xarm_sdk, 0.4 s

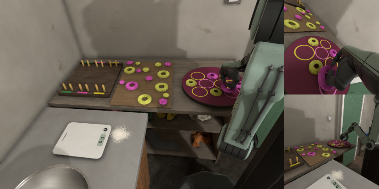R 59 -391 60, 1 -1 -100, 43 -90 1, 7, tips 22 37 129, 24 72 130, 8 54 76, -14 52 68. Base. Camera 251 389 642, 24 -72 -66, -97 -25 -8
arm.set_servo_cartesian([59.4, -391.4, 60.1, 179.5, -0.4, 25.3])
arm.set_gripper_position(54)
arm.move_thumb(22.3, 36.8, 128.9)
arm.move_index(24.2, 72.0, 130.4)
arm.move_middle(8.0, 54.5, 76.0)
arm.move_ring(-13.6, 52.1, 67.5)
base.move(0.0, 0.0, 0.0)

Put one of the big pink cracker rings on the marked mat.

arm.set_servo_cartesian([31.6, -397.1, 33.1, 179.8, -0.1, 23.8])
arm.set_gripper_position(0)
arm.move_thumb(22.4, 43.7, 125.9)
arm.move_index(25.3, 65.9, 127.6)
arm.move_middle(8.0, 54.5, 75.9)
arm.move_ring(-13.5, 52.1, 67.5)
